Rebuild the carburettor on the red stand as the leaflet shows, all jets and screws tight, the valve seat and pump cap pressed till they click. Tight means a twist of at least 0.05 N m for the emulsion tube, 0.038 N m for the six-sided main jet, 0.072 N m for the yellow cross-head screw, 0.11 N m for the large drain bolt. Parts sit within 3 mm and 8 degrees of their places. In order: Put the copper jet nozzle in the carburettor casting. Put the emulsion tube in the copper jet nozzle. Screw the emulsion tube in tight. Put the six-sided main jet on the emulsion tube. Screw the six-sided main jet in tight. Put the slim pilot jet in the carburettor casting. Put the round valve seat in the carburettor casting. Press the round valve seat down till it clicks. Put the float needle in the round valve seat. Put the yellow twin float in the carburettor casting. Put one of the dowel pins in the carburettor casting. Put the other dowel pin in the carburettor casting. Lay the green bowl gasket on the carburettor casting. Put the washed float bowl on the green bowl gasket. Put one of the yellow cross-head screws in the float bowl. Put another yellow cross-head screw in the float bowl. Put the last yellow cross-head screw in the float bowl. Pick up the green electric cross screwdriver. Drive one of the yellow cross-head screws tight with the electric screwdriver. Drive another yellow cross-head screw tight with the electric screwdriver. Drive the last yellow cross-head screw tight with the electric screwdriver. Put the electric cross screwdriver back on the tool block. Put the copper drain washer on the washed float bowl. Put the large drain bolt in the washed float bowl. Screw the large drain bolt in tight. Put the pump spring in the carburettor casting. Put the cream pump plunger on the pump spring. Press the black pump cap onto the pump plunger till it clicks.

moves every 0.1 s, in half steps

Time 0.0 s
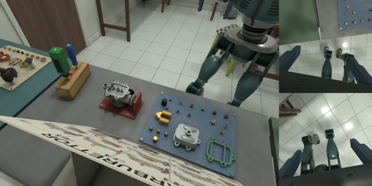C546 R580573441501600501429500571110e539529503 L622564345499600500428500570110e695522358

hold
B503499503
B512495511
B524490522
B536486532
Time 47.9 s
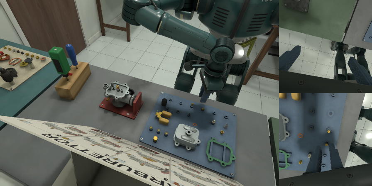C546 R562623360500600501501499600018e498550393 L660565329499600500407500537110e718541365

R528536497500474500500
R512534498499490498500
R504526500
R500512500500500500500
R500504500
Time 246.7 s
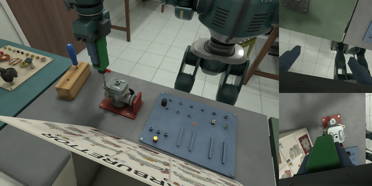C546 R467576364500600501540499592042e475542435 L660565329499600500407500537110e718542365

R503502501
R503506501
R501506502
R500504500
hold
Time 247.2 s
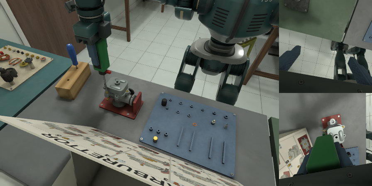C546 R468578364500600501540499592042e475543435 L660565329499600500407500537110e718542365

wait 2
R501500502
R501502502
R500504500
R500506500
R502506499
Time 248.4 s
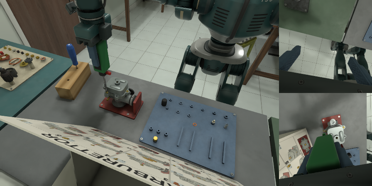C546 R468579364500600501540500592042e474543436 L660565330499600500407499537110e718542365

hold
hold
hold
hold
R500508500
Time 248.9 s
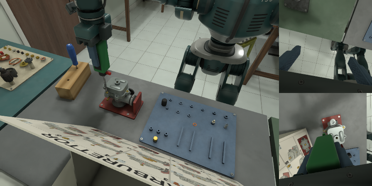C546 R468579364500600501540499592042e474543436 L660565330499600500407499537110e718542365

hold
R500510500
hold
hold
hold
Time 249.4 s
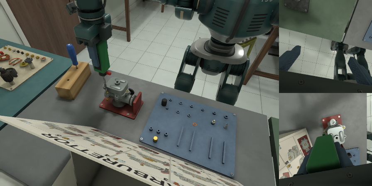C546 R468579364500600501540500592042e474543436 L660565330499600500407499537110e718542365

hold
R500510500
hold
hold
hold
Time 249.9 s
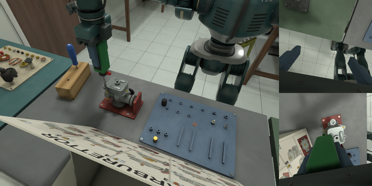C546 R468579364500600501540500592042e474543436 L660565330499600500407499537110e718542365

R502510499
hold
R500510500
hold
R500510500
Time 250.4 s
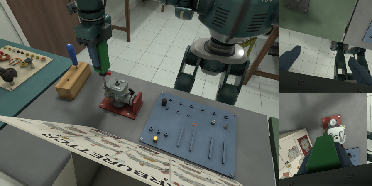C546 R468579364499600501540500592042e474543436 L660565330499600500407499537110e718542365

hold
hold
R500512500
hold
R500510500
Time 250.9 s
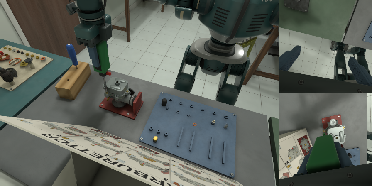C546 R468580364499600501540500592042e474543436 L660565330499600500407499537110e718542365

hold
hold
hold
hold
R500510500
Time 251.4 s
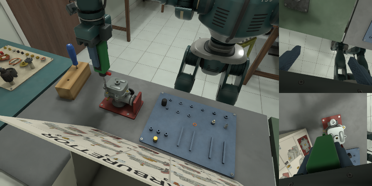C546 R468580364500600501540500592042e474543436 L660565330499600500407499537110e718542365

hold
R500508500
R500506500499502498500
hold
hold
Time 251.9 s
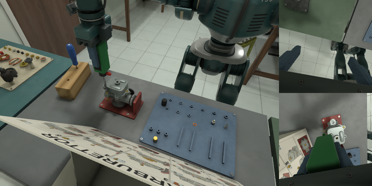C546 R468580364500600500541500591042e474543436 L660565330499600500407499537110e718542365

R502504499
R502504499500502500500
hold
R500506500499502498500
hold
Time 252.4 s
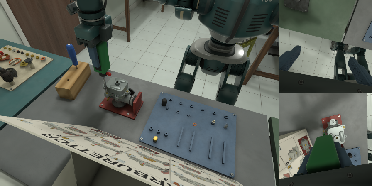C546 R468580364499600501542500591042e474543436 L660565330499600500407499537110e718542365

R500504500
hold
R502504499499502498500
hold
R500506500499502498500
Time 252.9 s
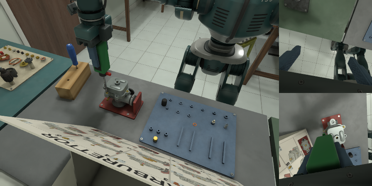C546 R468580364499600500543500590042e474543436 L660565330499600500407500537110e718542365

hold
hold
R502504499501502497500
hold
hold
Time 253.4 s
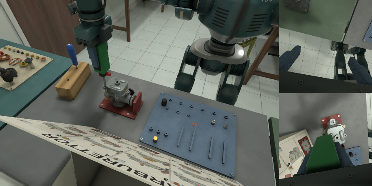C546 R468580364500600501544499590042e474543436 L660565329499600500407500537110e718542365

R500506500499502498500
hold
hold
R502504499
R502504499500502500500
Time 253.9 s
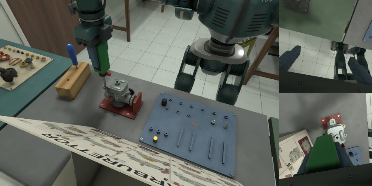C546 R468580364500600501545500589042e474543436 L660565330499600500407499537110e718542365

hold
R500506500
R500504500499502498500
hold
R500506500
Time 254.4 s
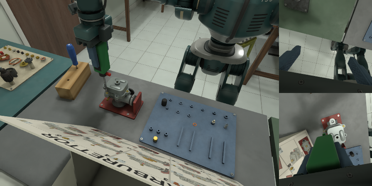C546 R468580364500600501547500588042e474543436 L660565330499600500407499537110e718542365

hold
R500504500499502498500
hold
hold
R502506499
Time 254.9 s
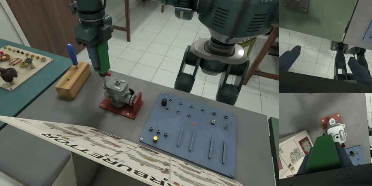C546 R468580364500600500548500588042e474544436 L660565330499600500407499537110e718542365

R502506499500502500500
R500504500
R500504500499502498500
hold
hold
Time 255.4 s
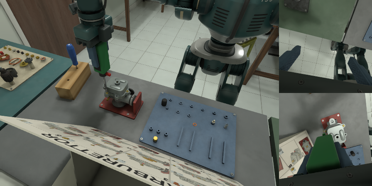C546 R468580364499600500549500587042e474544436 L660565330499600500407499537110e718542365

R500506500501502497500
hold
R500504500
R500498500500500500500
R500498500
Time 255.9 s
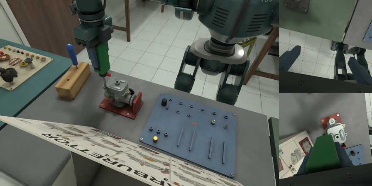C546 R468580364500600501550499587042e474544436 L660565329499600500407500537110e718542365

hold
hold
hold
R500498500500514500500
R500498500500526500500
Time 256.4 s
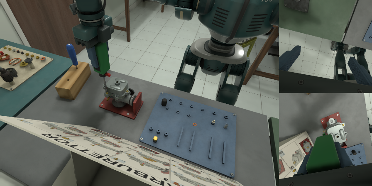C546 R468580364500600501555499583042e474544436 L660565329499600500407500537110e718542365

R500498500500532500500
R500498500500530500500
R500498500500518500500
hold
hold
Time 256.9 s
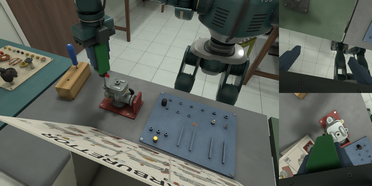C546 R468580364500600501568499573042e474544436 L660565329499600500407500537110e718542365

R500498500500494500500
R500498500500488500500
hold
R500496500
R500494500
